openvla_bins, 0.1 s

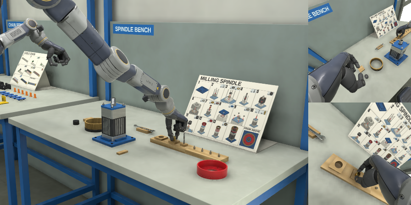R 85 147 1557, -1 98 22, 70 -15 70, 3, tips 15 34 124, 15 61 125, 7 44 67, -9 41 59, -21 41 54. L -461 -174 1781, 17 98 -7, -86 11 -50, 8, tips 18 -30 106, 18 -64 108, 6 -44 74, -10 -40 66, -21 -39 59. Base. Camera 1382, 1 -98 -22

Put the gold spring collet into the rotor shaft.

128 128 128 128 128 128 1 128 128 128 128 128 128 128 128 128 128 128 128 128 128 128 128 128 128 128 128 128 23 128 128 128 128 128 128 128 128 128 128 128 128 128 128 128 128 128 128
